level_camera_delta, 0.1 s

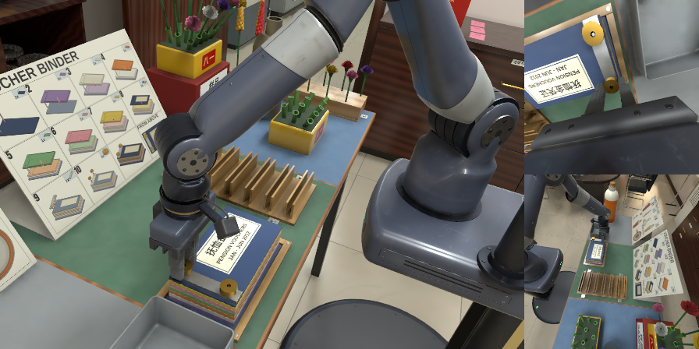R -65 535 489, 0 100 1, -40 1 -92, 27. Base. Camera 621, 7 58 81, 99 -11 0

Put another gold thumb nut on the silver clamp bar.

R500500500500529500474
